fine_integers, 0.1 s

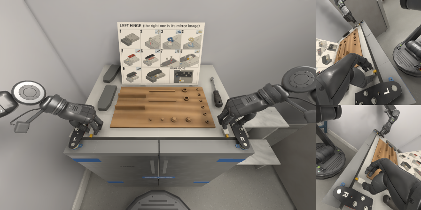R 381 -270 59, -2 1 -100, 1 100 1, 25, tips 15 26 124, 24 67 125, 6 66 125, -10 40 66, -21 39 59. L 381 262 17, -3 -4 -100, -8 100 -3, 13, tips 13 -32 124, 26 -59 125, 5 -61 125, -10 -43 56, -22 -42 51. Base. Head 0 43. Camera 126 0 468, 65 0 -76, 0 -100 0
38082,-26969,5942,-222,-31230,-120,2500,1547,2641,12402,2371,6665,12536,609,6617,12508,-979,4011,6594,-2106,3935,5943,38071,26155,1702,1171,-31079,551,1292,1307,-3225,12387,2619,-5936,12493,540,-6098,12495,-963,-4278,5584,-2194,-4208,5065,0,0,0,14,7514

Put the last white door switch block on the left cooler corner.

38075,-26964,5939,-222,-31213,-131,2529,1537,2639,12408,2331,6719,12563,602,6625,12492,-984,4025,6596,-2170,3961,5929,37918,26238,889,1584,-31046,542,0,2328,-7945,9577,2019,-3836,11493,486,-3701,11200,-972,-4297,5574,-2162,-4210,5056,-8,1,-2,8,7507
